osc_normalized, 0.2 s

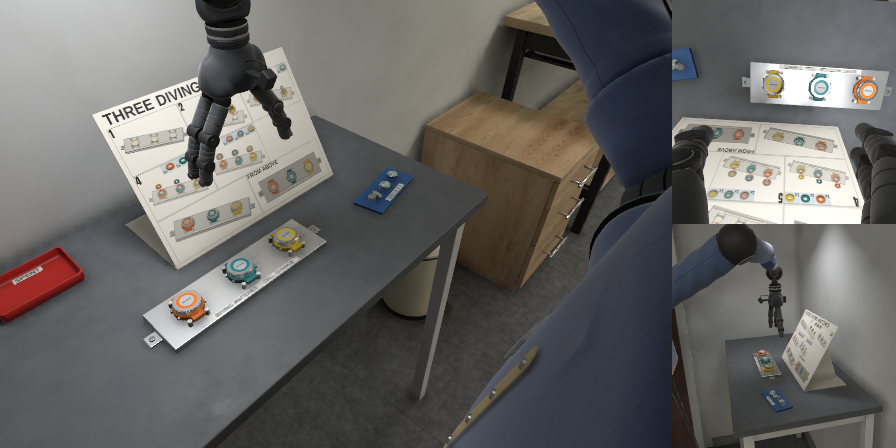R 683 -116 1095, 0 0 -100, 0 100 0, 152, tips 0 -92 177, 15 90 178, -15 90 178. Base. Camera 110 281 1511, 51 -56 -65, -74 -68 0

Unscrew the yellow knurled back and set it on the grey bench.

[0.006, 0.004, -0.018, 0.000, 0.000, 0.000, -1.00, 0.000, 0.025, 0.000, 0.000, -0.025, 0.000, 0.000, -0.025, 0.000, 0.000, 0.000, 0.000]
